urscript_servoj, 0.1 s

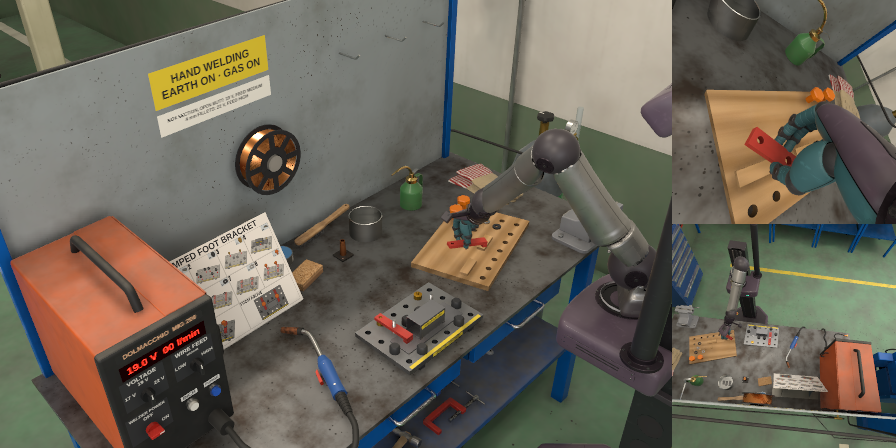R joints -32 37 -33 110 -29 10 64, 560 -12 119, -3 -6 -100, 88 -47 0, 18, tips 15 31 124, 24 64 125, 7 64 125, -10 43 56, -22 41 51. Torso joints 746. Base. Camera -437 1335 1332, 63 -54 -57, -67 -74 -5
servoj([-0.5619, 0.6469, -0.5780, 1.9255, -0.5022, 0.1729, 1.1117])
rq_move(207)
set_thumb([0.015, 0.031, 0.124])
set_index([0.024, 0.064, 0.125])
set_middle([0.007, 0.064, 0.125])
set_ring([-0.010, 0.043, 0.056])
set_little([-0.022, 0.041, 0.051])
set_torso([0.746])
set_base([0.000, 0.000, 0.0000])

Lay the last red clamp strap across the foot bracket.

servoj([-0.7544, 0.7038, -0.6595, 1.8661, -0.4120, 0.3855, 1.3256])
rq_move(247)
set_thumb([0.019, 0.061, 0.110])
set_index([0.021, 0.047, 0.118])
set_middle([0.005, 0.048, 0.118])
set_little([-0.021, 0.041, 0.052])
set_base([0.000, 0.000, 0.0001])
